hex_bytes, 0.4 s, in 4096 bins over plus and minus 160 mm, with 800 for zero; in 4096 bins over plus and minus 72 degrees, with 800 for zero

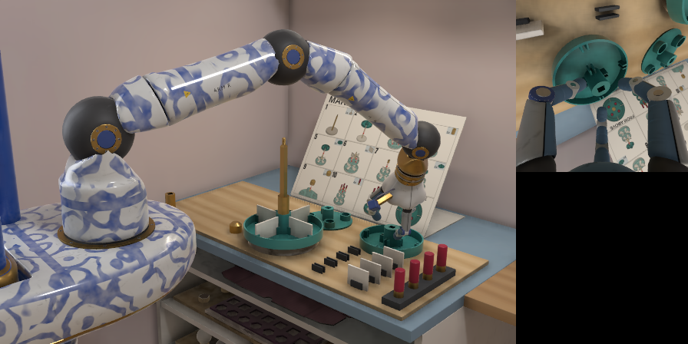R 295 554 1361, -6 87 50, -11 -50 86, 55, tips 0 -35 146, 31 18 146, -31 18 147. Camera 626, 0 31 95, 100 0 0

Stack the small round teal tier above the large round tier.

8027748FD8008008009DA800800800800800800800800800
